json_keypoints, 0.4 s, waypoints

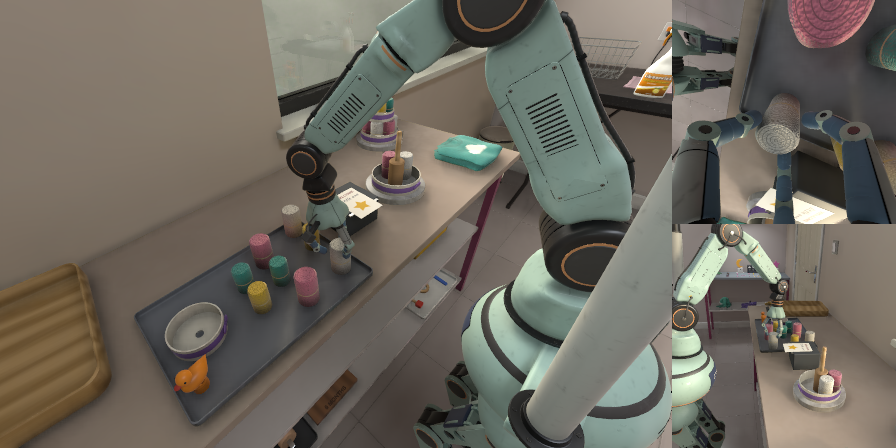R 401 146 86, -9 -12 -99, 99 -13 -8, 53, tips 0 -37 146, 27 16 147, -31 18 147. Base. Camera 9 504 595, 56 -52 -64, -71 -71 -5
{"arm": {"points": [411.7, 160.3, 204.5, 364.6, 151.3, 88.6, 436.9, 141.6, 83.1], "thumb": [0.0, -36.5, 146.4], "index": [27.3, 15.8, 146.6], "middle": [-30.8, 18.2, 146.7]}, "base": [0.0, 0.0, 0.000]}

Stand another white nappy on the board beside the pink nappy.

{"arm": {"points": [412.3, 160.0, 204.6, 366.5, 151.2, 88.7, 434.7, 141.1, 83.2], "thumb": [0.0, -37.2, 146.2], "index": [21.0, 11.8, 146.6], "middle": [-31.8, 18.0, 146.5]}, "base": [0.0, -0.1, 0.000]}
